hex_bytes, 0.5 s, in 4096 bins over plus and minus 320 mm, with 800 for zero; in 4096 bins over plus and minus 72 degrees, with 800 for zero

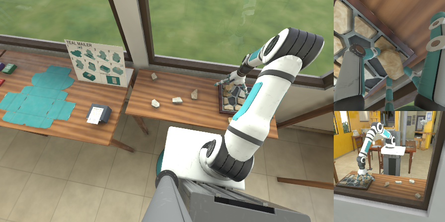R 472 816 543, 0 100 0, 35 0 94, 78, tips 0 -47 146, 111 -36 130, 28 36 146, -29 39 147, -111 -36 129. Base. Camera 894, 0 92 39, 100 0 0

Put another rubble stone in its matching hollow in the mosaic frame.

69C84E8998038037AF99C800800800800800800800800800800800800800800800800800800
